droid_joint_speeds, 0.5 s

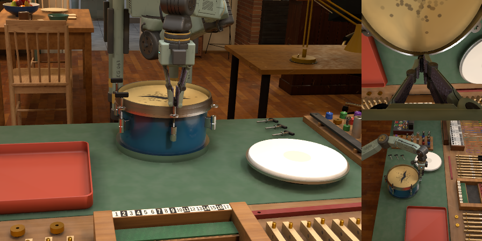R joints -28 115 93 63 -114 -99 -34, 835 -63 181, 0 0 -100, 4 100 0, 7. Torso joints 607. Base. Camera 2029 -320 554, -92 21 -33, 21 98 4

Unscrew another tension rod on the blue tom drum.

[0.01, 0.03, 0.05, -0.01, -0.05, 0.02, -1.63, 1.00, 0.000, 0.000, 0.000, 0.000]
